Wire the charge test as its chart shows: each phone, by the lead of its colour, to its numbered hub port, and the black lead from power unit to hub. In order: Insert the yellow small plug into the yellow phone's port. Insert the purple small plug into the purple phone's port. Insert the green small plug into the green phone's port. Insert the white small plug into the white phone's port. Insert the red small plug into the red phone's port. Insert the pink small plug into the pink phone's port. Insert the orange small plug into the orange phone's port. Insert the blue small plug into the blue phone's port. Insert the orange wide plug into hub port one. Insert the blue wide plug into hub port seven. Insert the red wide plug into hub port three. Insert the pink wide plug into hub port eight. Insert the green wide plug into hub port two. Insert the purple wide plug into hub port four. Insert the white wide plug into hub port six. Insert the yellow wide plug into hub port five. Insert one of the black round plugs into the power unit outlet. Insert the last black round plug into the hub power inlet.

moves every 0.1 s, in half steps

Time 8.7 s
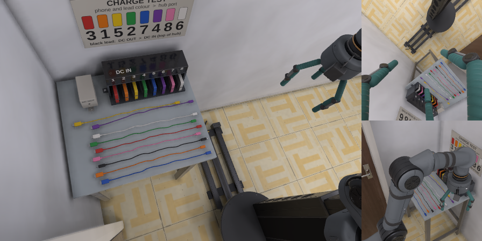C566 R623644347500600500532500405128e643564292

R500500500500500500460
R497502492498496498460
R493506482494488496460
R488512471488478495460
R485518461483472493460
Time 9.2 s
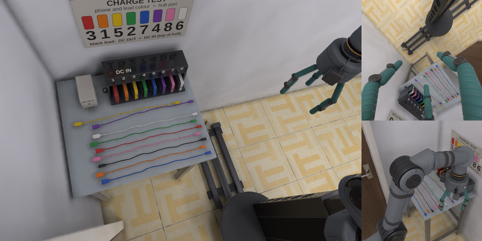C566 R622645344503600496541495409109e642564293

R483520453481470491460
R481520451483468491460
R481518451483468489460
R481518451483468487460
R483520451485468487460
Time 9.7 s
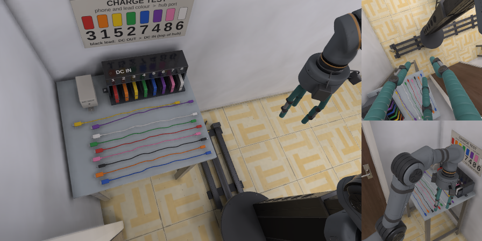C566 R617651329518597482566475429059e635566294

R481520451485468487461
R481520451487468485500
R481520451487468483500
R481520449489468483500
R481520449489468483500
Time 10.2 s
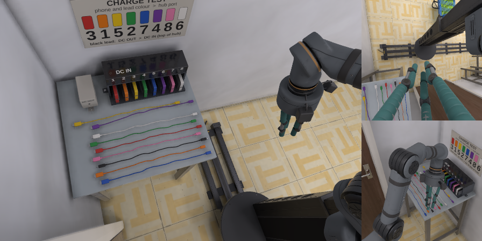C566 R612657316538590479579457456024e623569292

R481520449491468483500
R481520449491468483500
R481520449493468482500
R481520449495468482500
R480520447495468482500
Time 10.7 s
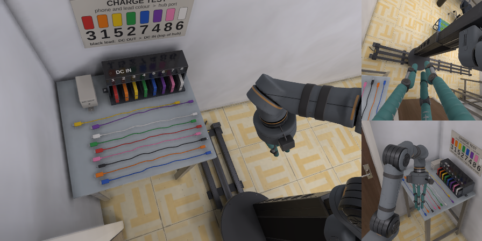C566 R607662303556582487579442481024e608572285

R482520447497468480500
R482520447499468480500
R480520447499468480500
R482520447499470480500
R482520447501470482500
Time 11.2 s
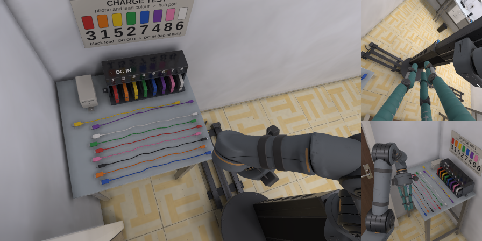C566 R602668287574567507567426507024e592579272

R482522445503468482500
R482522445503468482500
R480524435503474486500
R475530422501486492500
R472534408
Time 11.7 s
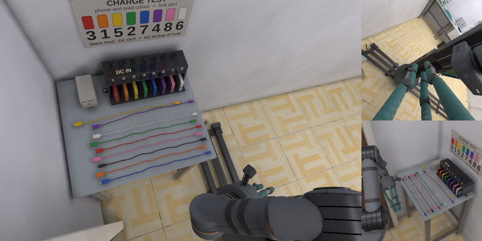C566 R596674271578557526554418518024e578587252

R469536404500500500500
R469536402
R467536400
R467536402
R469538404
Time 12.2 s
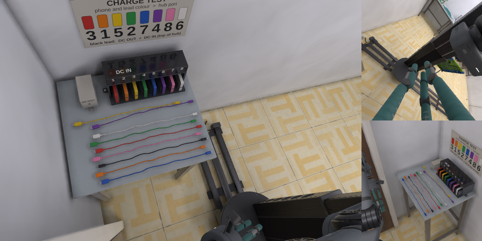C566 R588685242578556527554417518024e569598233

R474534418
R480524439
R488512465
R495504488
hold
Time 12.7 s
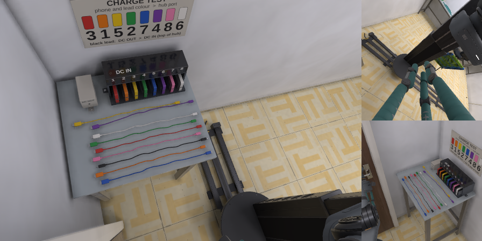C566 R584690230578557526554418518024e566606223

hold
R498500500
B500498500
B500492500
B500484500
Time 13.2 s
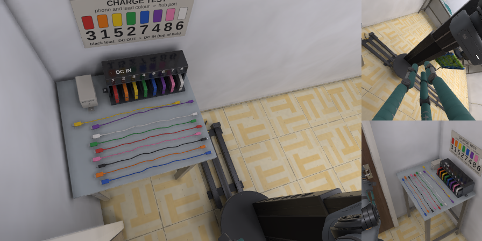C566 R583690232578557526554418518024e566606224

B500476500
B500468500
B500461500
B500454500
B500449500
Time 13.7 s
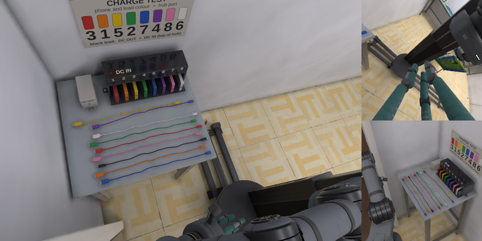C566 R577690251578557526554418518024e560605242

B500444500
B500439500
B500435500
B500432500
B500431500
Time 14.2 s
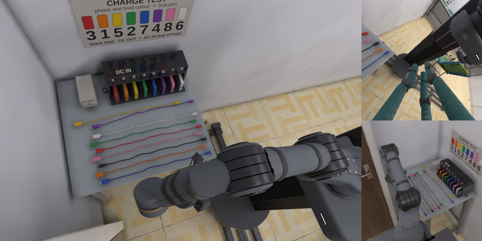C566 R566690285578557526554418518024e550605274

B500429500
B500429500
B500429501
B501432501
B500434500
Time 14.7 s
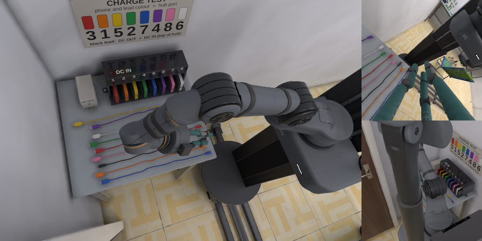C566 R554690321578557526554418518024e537605310

B499437500
B500441500
B501447500
B500452500
B499458500
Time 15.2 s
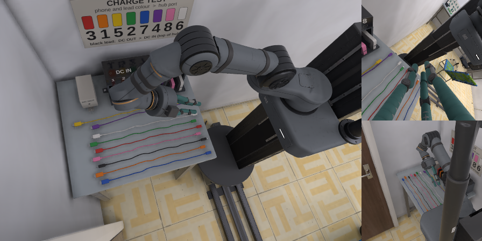C566 R544690349578557526554418518024e528605340

B500465500
B501472500
B500480500
B500488500
hold
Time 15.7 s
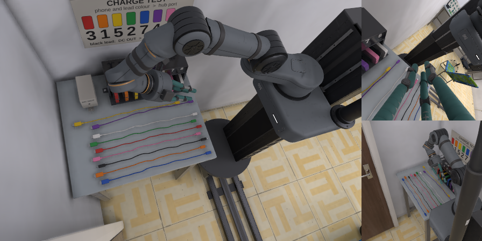C566 R541690360578557526554418518024e523606353

hold
hold
hold
hold
R500502500
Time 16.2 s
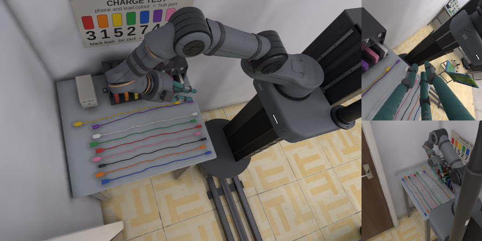C566 R541690360578557526554418518024e523606352

R500512500e500512500
R500528500e500528500
R500542500e500542500
R500550500e498548500
R500550500e498548500
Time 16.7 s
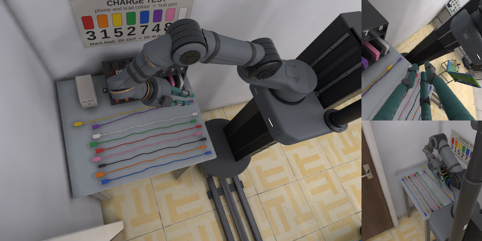C566 R541700360578557526554418518024e523614352

R500544500e498544500
R500536500e502536500
R500522500e504524500
hold
R500500500
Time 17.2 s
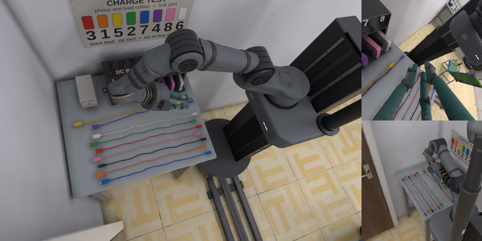C566 R541706360578557526554418518024e523622352

hold
hold
hold
R497516516
R494536532
R493556549
